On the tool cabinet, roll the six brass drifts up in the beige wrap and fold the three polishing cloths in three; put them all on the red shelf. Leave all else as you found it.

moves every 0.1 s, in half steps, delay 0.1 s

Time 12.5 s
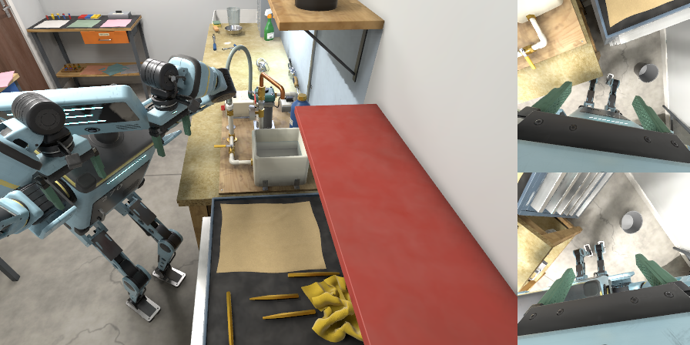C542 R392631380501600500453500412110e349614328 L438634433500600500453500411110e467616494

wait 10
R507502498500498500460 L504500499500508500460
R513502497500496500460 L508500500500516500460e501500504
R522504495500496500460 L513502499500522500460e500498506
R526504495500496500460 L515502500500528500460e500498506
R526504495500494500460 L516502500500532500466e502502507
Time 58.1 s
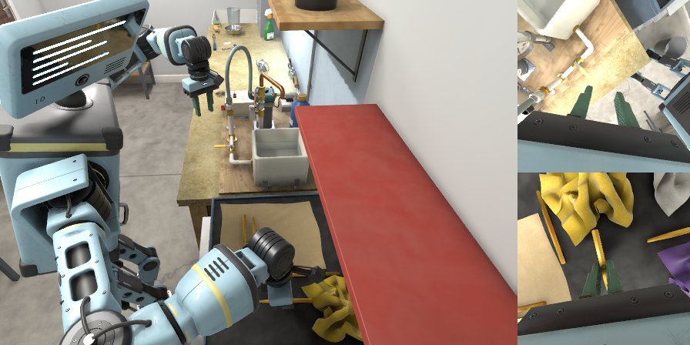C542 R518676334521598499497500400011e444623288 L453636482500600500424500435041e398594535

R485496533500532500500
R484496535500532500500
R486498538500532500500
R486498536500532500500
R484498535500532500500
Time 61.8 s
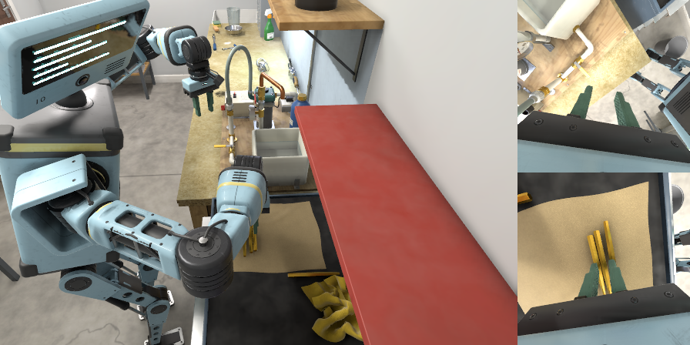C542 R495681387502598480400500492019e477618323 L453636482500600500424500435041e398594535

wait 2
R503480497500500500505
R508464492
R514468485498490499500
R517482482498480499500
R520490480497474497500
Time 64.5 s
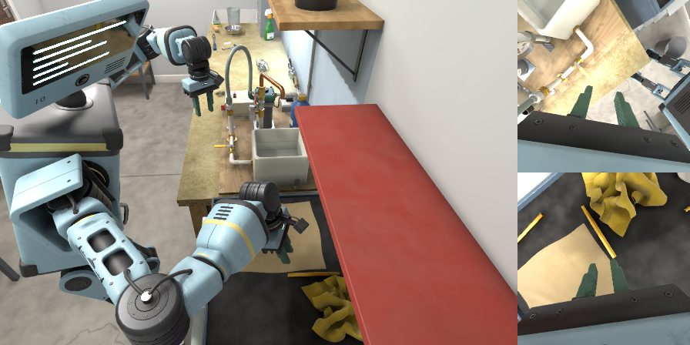C542 R523671359537592491475500403024e459619299 L453636482500600500424500435041e398594535

R530508479499468496500
R527510482501472496500
R524510486501478496500
R517508492501484498500
R512506495501488498500
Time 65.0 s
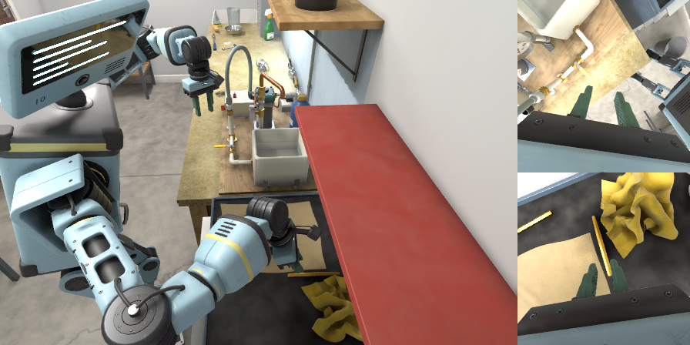C542 R530673355542591500500500400024e456621296 L453636482500600500424500435041e398594535

hold
R502500499498498499500
R500500500
R500500500500500500500
R500502500
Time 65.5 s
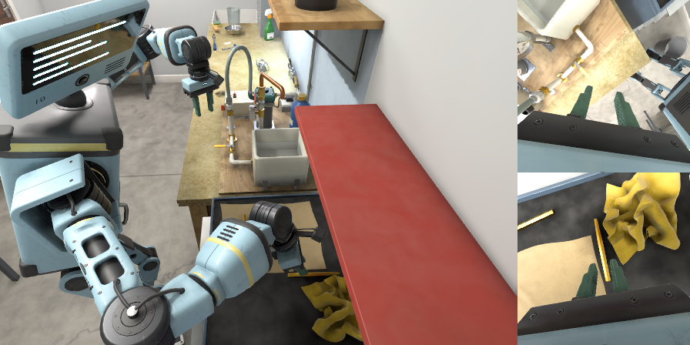C542 R531674354542591502505499400024e456621296 L453636482500600500424500435041e398594535

R502508501
R504516501
R506522502
R506528500
R508532500
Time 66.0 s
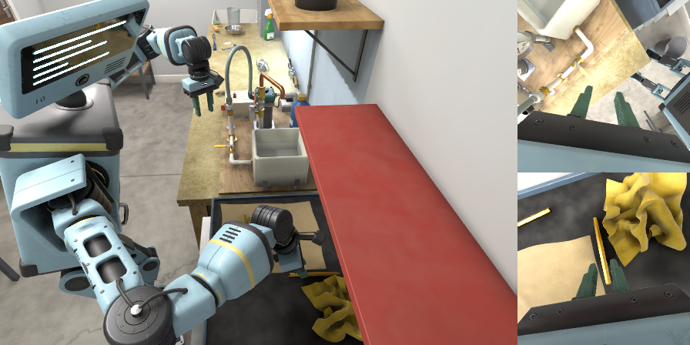C542 R532678354542591502505500400024e456622297 L453636482500600500424500435041e398594535

R508530502
R506522502
R502514501
R500508500
hold
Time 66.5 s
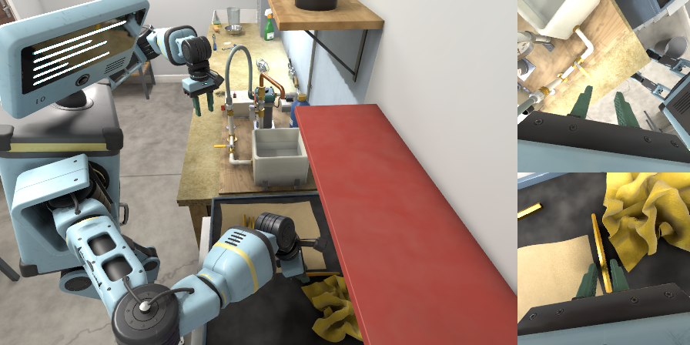C542 R533683355542591502505500400024e458622298 L453636482500600500424500435041e398594535

hold
R500502500500500500476
hold
hold
hold
hold
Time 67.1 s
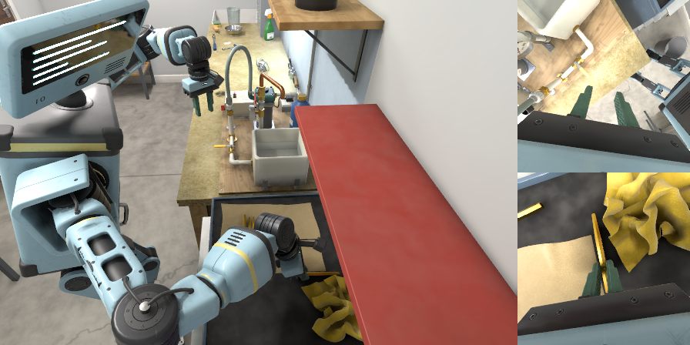C542 R533683355542591502505500400011e457623298 L453636482500600500424500435041e398594535

hold
R494486498
R486470498
R480460507500504500500
R474462514500512500500e500488500
R477474517500522500500e505486503
R479486517500528500500
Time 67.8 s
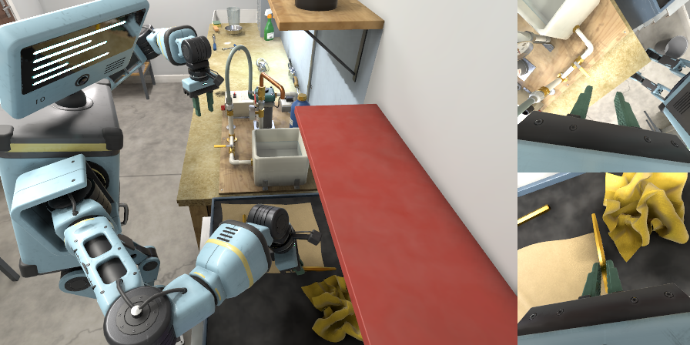C542 R528676356542591499498500400011e457620297 L453636482500600500424500435041e398594535

R478494521500532500500
R477494523501532498500
R477496523498532499500
R477496523498532499500
R477496525500532500500
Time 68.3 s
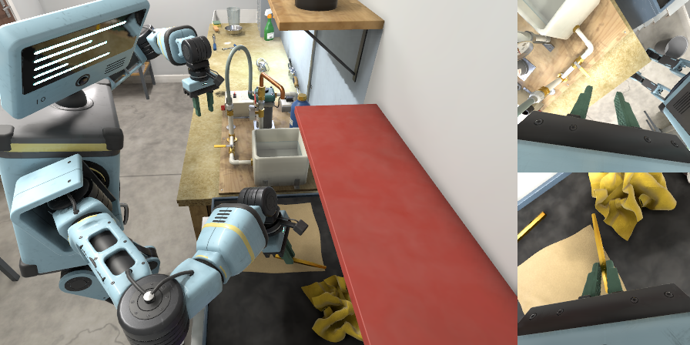C542 R522674362540591486469500405011e463619303 L453636482500600500424500435041e398594535

R475496522500532500500
R475496522500532500500
R475496524500532500500
R475496524500532500500
R475498524500532500500e523488531
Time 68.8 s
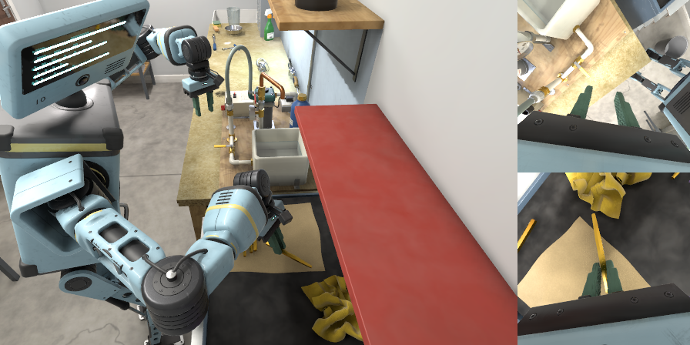C542 R515673368534591475442500419011e469618311 L453636482500600500424500435041e398594535

R475498524500532500500
R475494524500532500500
R475496524500532500500
R475496524500532500500
R475496524498532499500
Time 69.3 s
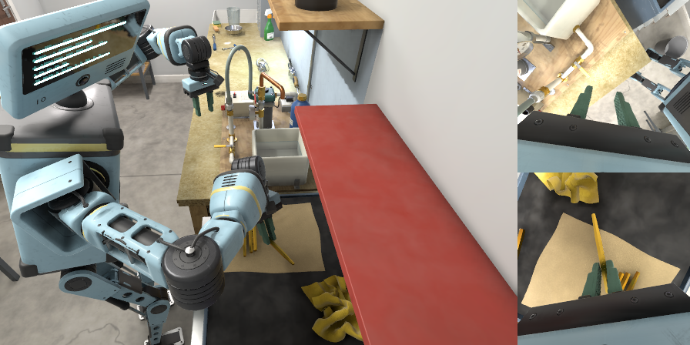C542 R508672375525591466420500440011e475616320 L453636482500600500424500435041e398594535

R473496524498532499500
R472496526500532500500e516486535
R474496526500532500500e514476535
R475498524500532500500e511472536
R474500526500532500500e510474534
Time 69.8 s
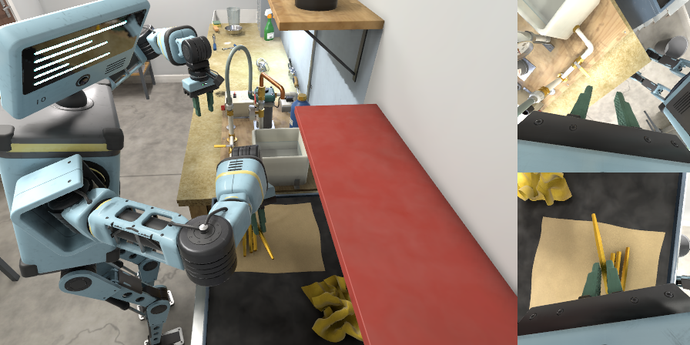C542 R501671382514590460405500468011e479612329 L453636482500600500424500435041e398594535

R474502535500530500500e512482540
R473510540499526502500e513490543
R475518541500518500500e512488542
R480526536500514500500e510494540
R489530520
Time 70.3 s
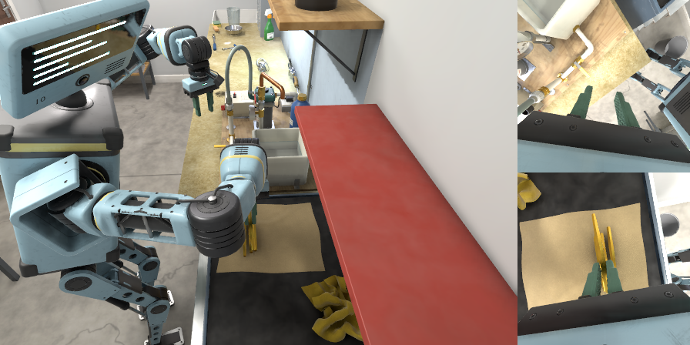C542 R494674391504590458400500491011e483608341 L453636482500600500424500435041e398594535

R498526508
R500516500
hold
hold
hold
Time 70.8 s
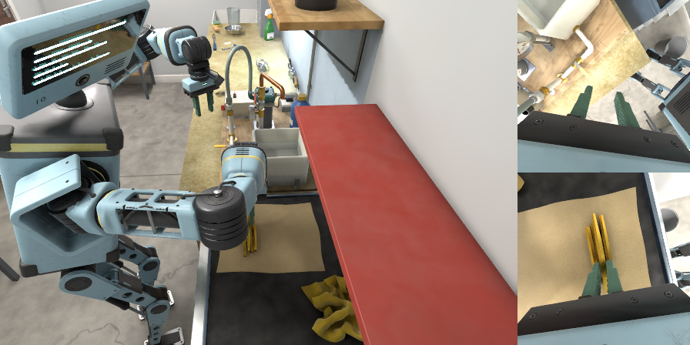C542 R493679393503591458400500493011e483610342 L453636482500600500424500435041e398594535

hold
R500502500
R500504500
R500504500
R500504500
R500504500
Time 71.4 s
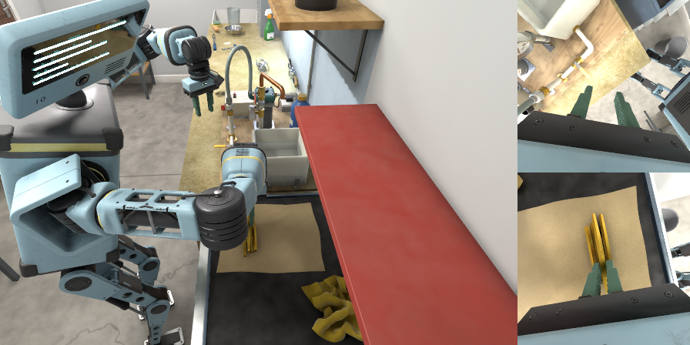C542 R493680393503591458400500493011e483610342 L453636482500600500424500435041e398594535

R500504500
R500504500
R500504500
R500504500
hold
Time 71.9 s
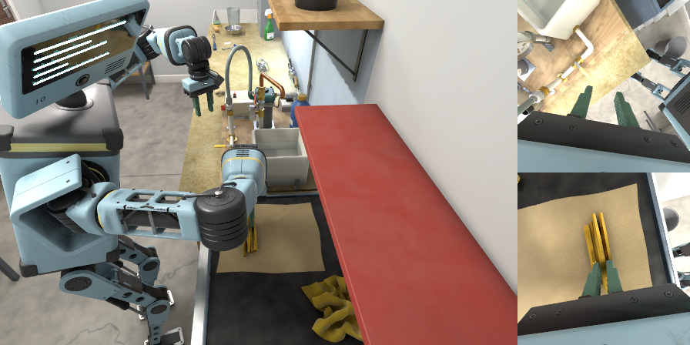C542 R493681393503591458400500493011e483611342 L453636482500600500424500435041e398594535

hold
hold
hold
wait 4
R500500500500500500515
R500500500500500500508
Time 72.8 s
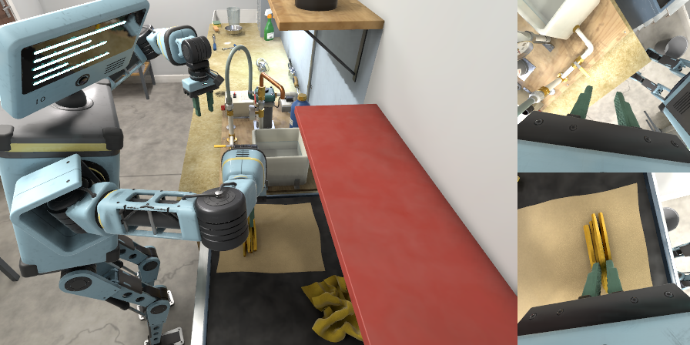C542 R493681393503591458400500493012e483611342 L453636482500600500424500435041e398594535

hold
hold
hold
hold
R501480498500500500507
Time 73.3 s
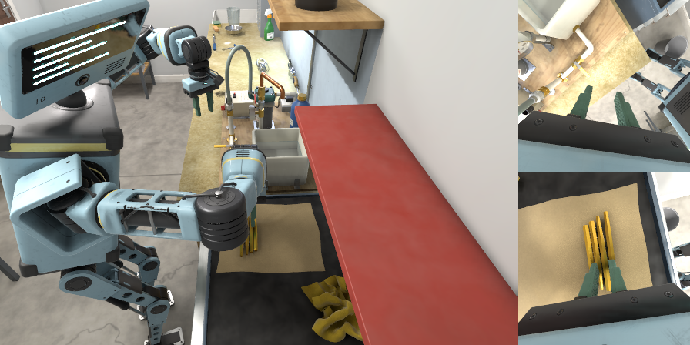C542 R493681393503591458400500493019e483611342 L453636482500600500424500435041e398594535

R502462492
R509458475502500499500
R515464452504500499500
R520474433504502501500
R522484423506502502500
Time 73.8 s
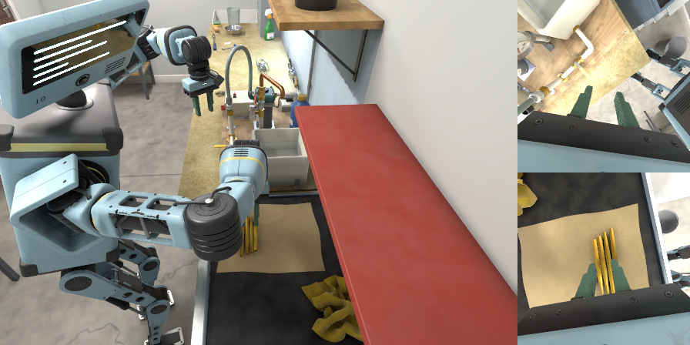C542 R496672384503592460400500493026e479608331 L453636482500600500424500435041e398594535

R523490421506500502500
R525490422504500499500
R524490424504500499500e462506434
R524492424506500502500e459504437
R525490422506500502500
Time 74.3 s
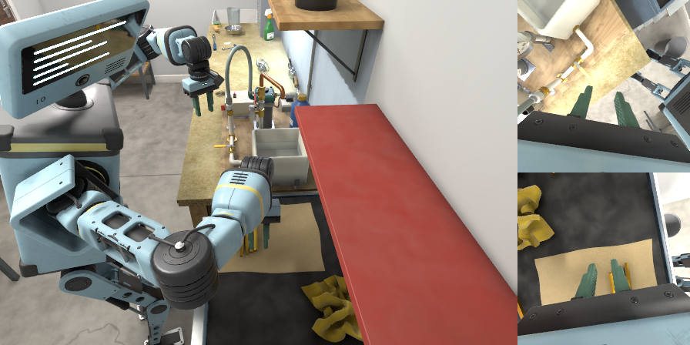C542 R503669362502594465400500493026e469610311 L453636482500600500424500435041e398594535

R525490422504500499500
R522492423504500499500
R524490424506500500500
R525490422
R525490422504500501500
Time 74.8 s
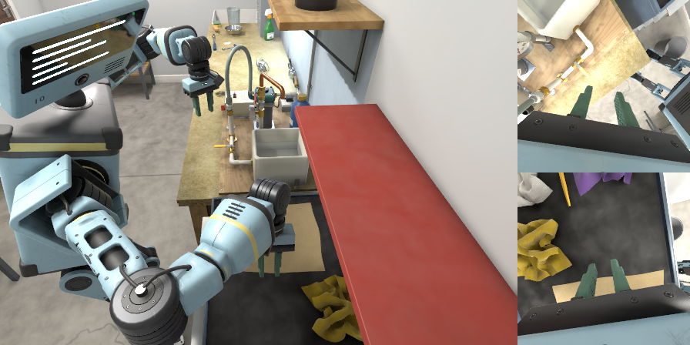C542 R510666341502596470400500493026e458615298 L453636482500600500424500435041e398594535

R524492424506500500500
R525494422506502500500
R525498422504500501500
R525504422504500501500
R525508422504500499500
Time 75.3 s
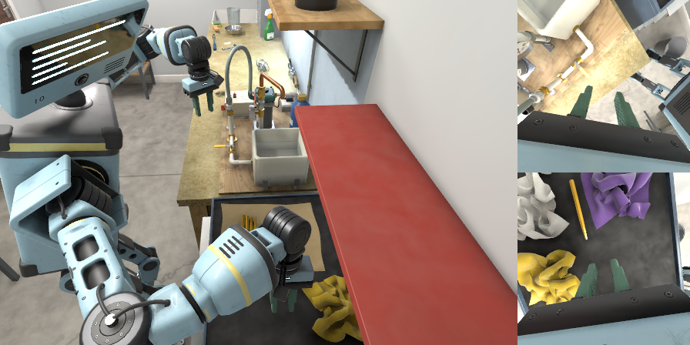C542 R516666320501597476400500493026e450619292 L453636482500600500424500435041e398594535

R525510422
R524510424502500499500
R524512426504500501500
R520514433
R517516444501500498500
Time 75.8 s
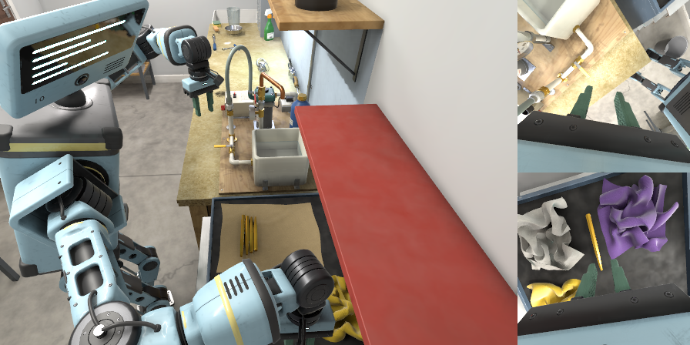C542 R523669299501598479400499493026e448621290 L453636482500600500424500435041e398594535

R510518461501500498500
R504518476
R501512488
hold
hold
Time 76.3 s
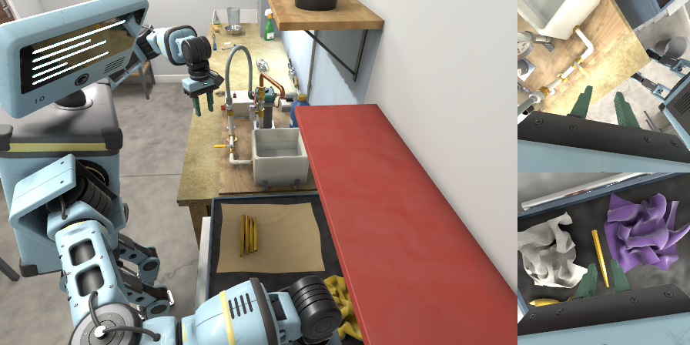C542 R524672293502598479400500493026e447621290 L453636482500600500424500435041e398594535

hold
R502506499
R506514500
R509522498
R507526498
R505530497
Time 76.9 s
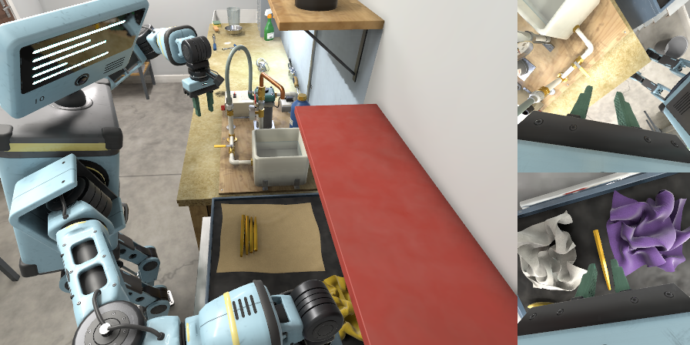C542 R526677293502598479400500493026e448621291 L453636482500600500424500435041e398594535

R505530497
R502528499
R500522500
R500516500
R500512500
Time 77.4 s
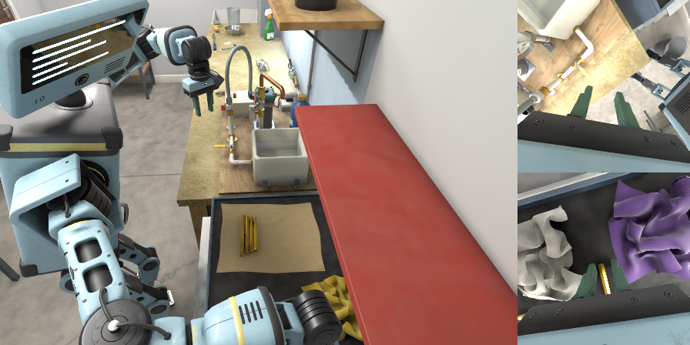C542 R526683292502598479400500493026e449622291 L453636482500600500424500435041e398594535

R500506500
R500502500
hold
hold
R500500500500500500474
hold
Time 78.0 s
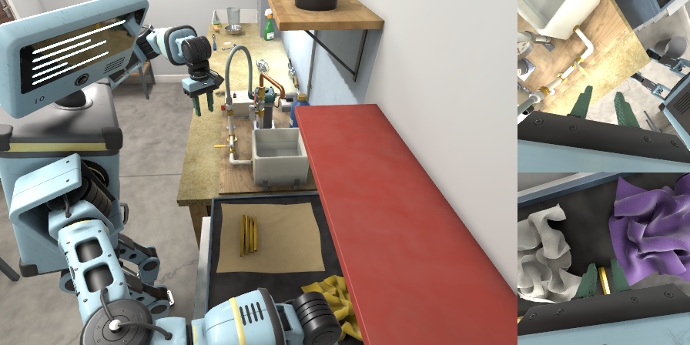C542 R526684292502598479400500493017e449622291 L453636482500600500424500435041e398594535

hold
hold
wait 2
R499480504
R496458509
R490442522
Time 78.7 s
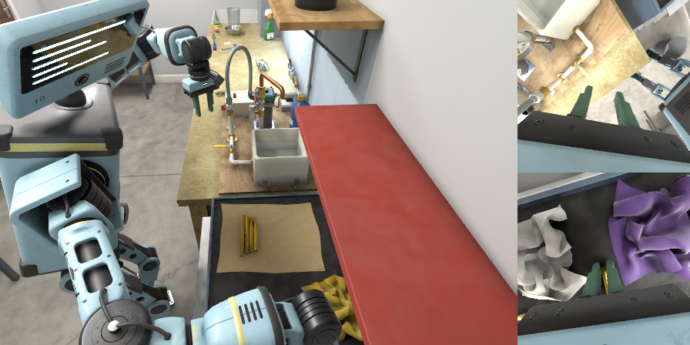C542 R526680293502598479400501493011e449622291 L453636482500600500424500435041e398594535

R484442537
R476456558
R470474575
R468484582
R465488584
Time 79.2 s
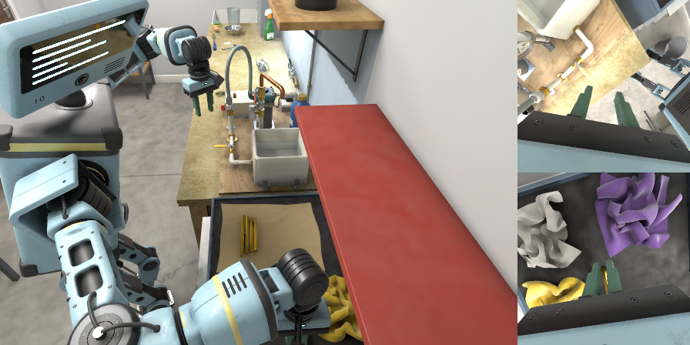C542 R519669309502598479400501493011e447621290 L453636482500600500424500435041e398594535

R465488584
R468490582
R469494585
R471500585
R473504586e530486520
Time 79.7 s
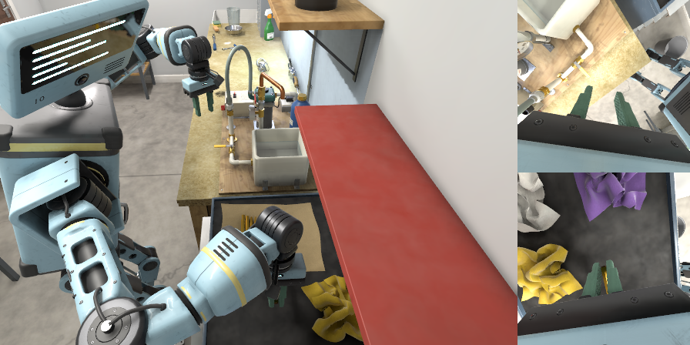C542 R510667332502598479400501493011e451620293 L453636482500600500424500435041e398594535

R473508586e533482525
R473506586
R473508586
R475508586
R476508585
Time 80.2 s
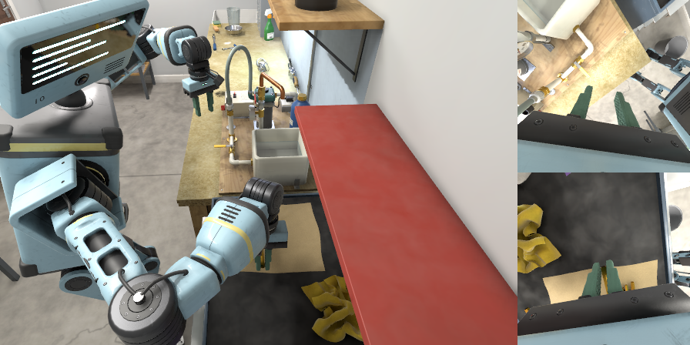C542 R503670356502598479400500493011e461616302 L453636482500600500424500435041e398594535

R473508586
R473506586e542484553
R475508586e542484559
R476510583e540488560
R481520572
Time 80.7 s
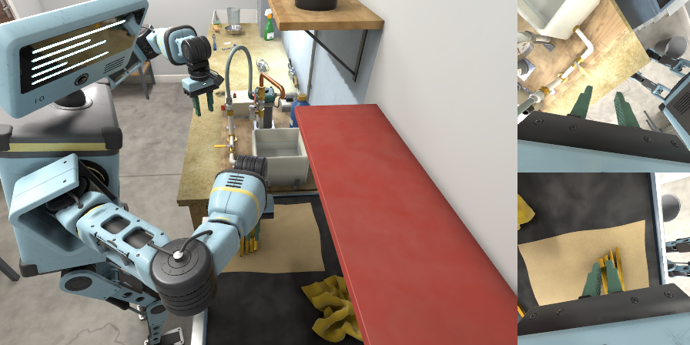C542 R496672379501598479400500493011e473613317 L453636482500600500424500435041e398594535

R487524557
R493528533
R497528512
R499516502
hold
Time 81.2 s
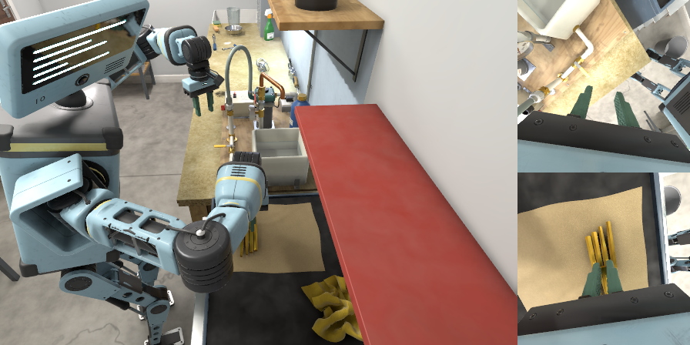C542 R494679387501598479400500493011e477614324 L453636482500600500424500435041e398594535

R500500500
hold
R501500498
R500500492
R500500484500502500500
R500498477
R499498473500504500500
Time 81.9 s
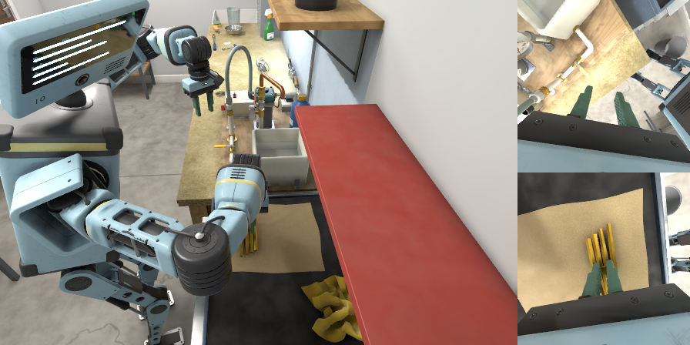C542 R494679385501598479400500494011e476615321 L453636482500600500424500435041e398594535

R500500469
R500500467500504500500
R500500467
R500500469500504500500
R499500473
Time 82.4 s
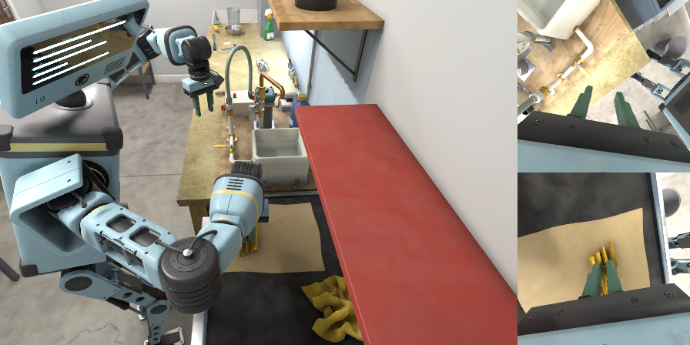C542 R494679376501598479400500497011e471616313 L453636482500600500424500435041e398594535

R500502477500502500500
R500506484
R501508490
R499504496
hold
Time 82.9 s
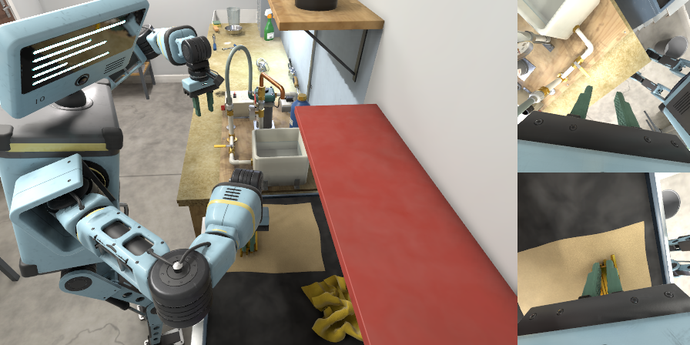C542 R494680371500598479400500499011e469617310 L453636482500600500424500435041e398594535

hold
hold
R503502503
R507506504
hold
hold
